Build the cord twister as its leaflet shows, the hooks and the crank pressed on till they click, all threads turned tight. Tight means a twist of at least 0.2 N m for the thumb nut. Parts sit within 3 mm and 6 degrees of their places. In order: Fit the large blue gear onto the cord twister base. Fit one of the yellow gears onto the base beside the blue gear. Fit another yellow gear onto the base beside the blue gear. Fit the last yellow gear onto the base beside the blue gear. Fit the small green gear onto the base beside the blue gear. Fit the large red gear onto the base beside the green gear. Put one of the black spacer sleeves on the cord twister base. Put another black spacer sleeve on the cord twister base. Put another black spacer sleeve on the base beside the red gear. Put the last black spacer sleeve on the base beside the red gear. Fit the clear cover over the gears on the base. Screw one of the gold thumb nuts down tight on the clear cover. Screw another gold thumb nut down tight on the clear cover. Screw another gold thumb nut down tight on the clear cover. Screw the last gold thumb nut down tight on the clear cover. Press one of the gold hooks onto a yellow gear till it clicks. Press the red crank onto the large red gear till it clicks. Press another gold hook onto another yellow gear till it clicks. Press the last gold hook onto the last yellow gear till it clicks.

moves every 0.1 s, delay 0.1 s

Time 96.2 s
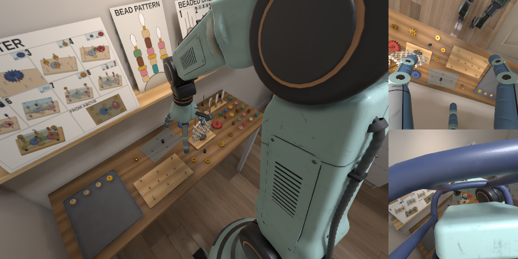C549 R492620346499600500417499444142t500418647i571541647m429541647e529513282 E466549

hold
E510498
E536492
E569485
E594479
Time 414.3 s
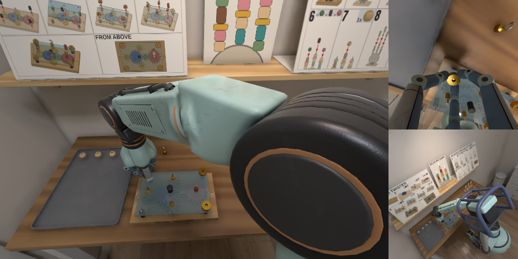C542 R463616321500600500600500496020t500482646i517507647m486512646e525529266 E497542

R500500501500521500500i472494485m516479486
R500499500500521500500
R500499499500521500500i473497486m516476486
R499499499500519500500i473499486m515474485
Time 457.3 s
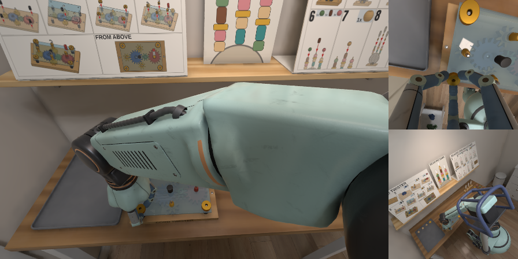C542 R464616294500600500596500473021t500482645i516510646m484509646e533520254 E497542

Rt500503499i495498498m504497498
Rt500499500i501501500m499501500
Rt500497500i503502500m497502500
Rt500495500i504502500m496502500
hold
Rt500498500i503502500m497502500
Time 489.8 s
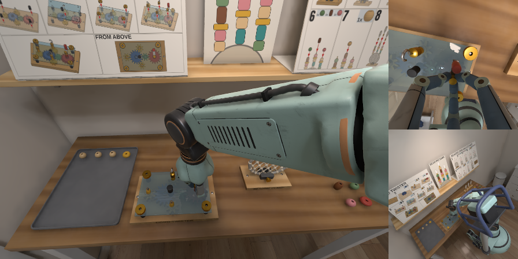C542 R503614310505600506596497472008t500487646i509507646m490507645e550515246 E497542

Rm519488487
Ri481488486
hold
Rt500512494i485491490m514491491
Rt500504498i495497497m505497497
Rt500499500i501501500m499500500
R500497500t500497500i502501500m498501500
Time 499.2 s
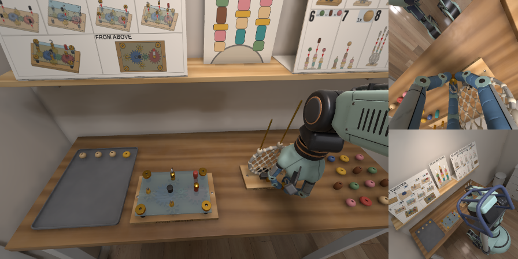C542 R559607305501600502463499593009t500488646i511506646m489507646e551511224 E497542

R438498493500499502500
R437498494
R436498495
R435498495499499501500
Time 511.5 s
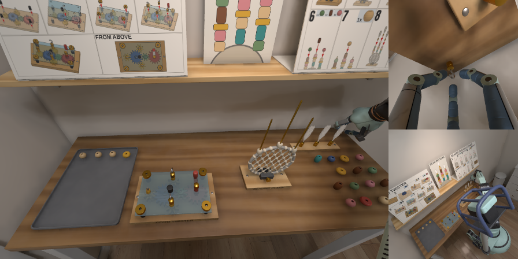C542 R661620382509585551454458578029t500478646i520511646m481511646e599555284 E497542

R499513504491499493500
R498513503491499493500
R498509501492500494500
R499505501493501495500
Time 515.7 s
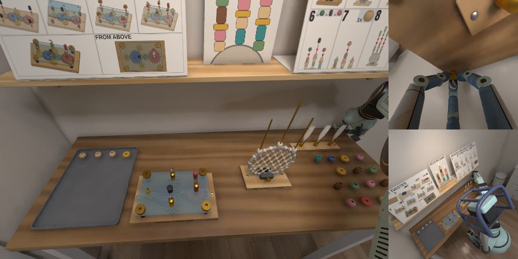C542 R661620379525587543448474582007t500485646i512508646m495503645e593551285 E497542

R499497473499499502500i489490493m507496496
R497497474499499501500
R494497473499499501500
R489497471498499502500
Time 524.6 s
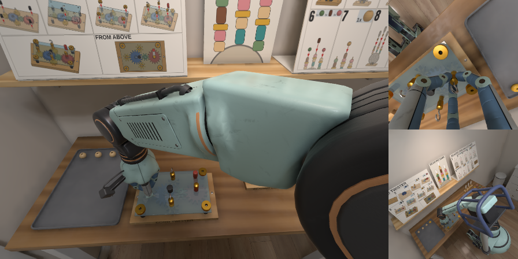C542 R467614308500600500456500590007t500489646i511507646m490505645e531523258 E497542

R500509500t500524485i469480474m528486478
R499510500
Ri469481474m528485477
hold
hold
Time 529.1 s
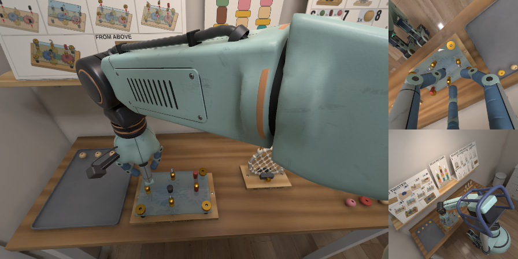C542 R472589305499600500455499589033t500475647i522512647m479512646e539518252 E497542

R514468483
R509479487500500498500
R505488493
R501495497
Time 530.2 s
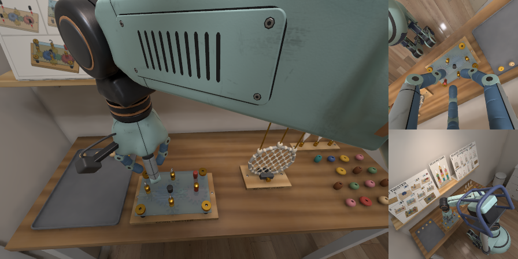C542 R478576298500600500455500589033t500475647i522512647m479512646e547515246 E497542

hold
hold
hold
hold
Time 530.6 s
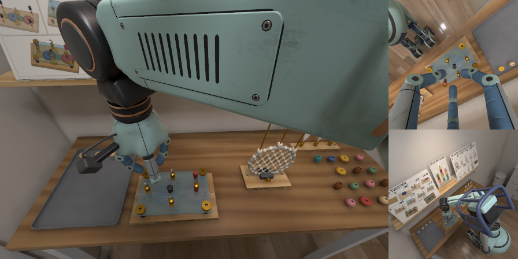C542 R478577298500600500455500589033t500475647i522512647m479512646e547515246 E497542

hold
hold
hold
hold
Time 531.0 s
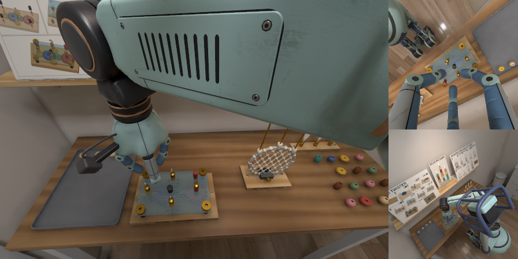C542 R478577298500600500455500589033t500475647i522512647m479512646e547515246 E497542

hold
hold
hold
hold
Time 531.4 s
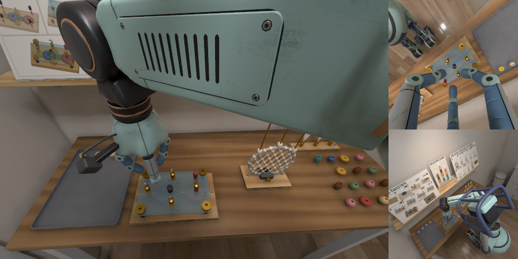C542 R478577298500600500455500589033t500475647i522512647m479512646e547515246 E497542

done
